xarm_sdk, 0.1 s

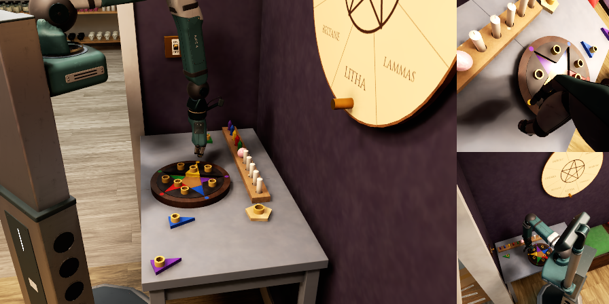R 480 -97 74, 36 45 -82, -59 -56 -57, 23, tips 15 20 124, 15 74 125, 6 43 74. Base. Camera -519 -1061 782, 68 57 -46, 64 -77 1
arm.set_servo_cartesian([480.4, -96.6, 74.4, -145.0, 3.7, -43.9])
arm.set_gripper_position(205)
arm.move_thumb(15.1, 20.4, 124.3)
arm.move_index(15.0, 73.8, 125.4)
arm.move_middle(6.0, 43.2, 73.7)
base.move(0.0, 0.0, 0.0)

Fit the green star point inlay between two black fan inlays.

arm.set_servo_cartesian([513.0, -81.8, 74.5, -141.7, -4.4, -29.9])
arm.set_gripper_position(202)
arm.move_thumb(15.2, 20.3, 124.3)
arm.move_index(14.8, 73.6, 125.4)
arm.move_middle(6.0, 43.4, 74.0)
base.move(-0.3, 0.0, 0.0)
